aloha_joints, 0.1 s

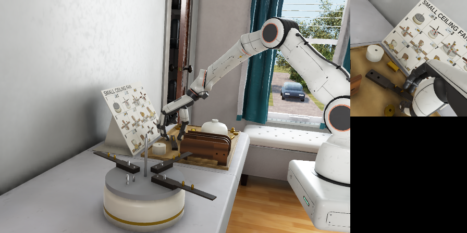R joints 50 45 79 32 53 -103, 604 -445 28, -1 1 -100, 99 15 0, 34, tips 21 38 177, 34 93 178, 9 93 178, -14 57 86, -31 57 77. Torso joints 417. Base. Camera 472 888 432, 9 -97 -23, -99 -11 5
[0.864, 0.790, 1.375, 0.566, 0.920, -1.792, 0.25, 0.021, 0.038, 0.177, 0.034, 0.093, 0.178, 0.009, 0.093, 0.178, -0.014, 0.057, 0.086, -0.031, 0.057, 0.077, 0.417, 0.000, 0.000, 0.000]

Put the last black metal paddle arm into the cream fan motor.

[0.864, 0.784, 1.376, 0.562, 0.924, -1.788, 0.27, 0.021, 0.036, 0.177, 0.033, 0.093, 0.178, 0.009, 0.094, 0.178, -0.014, 0.058, 0.088, -0.030, 0.056, 0.084, 0.417, 0.000, 0.000, 0.000]
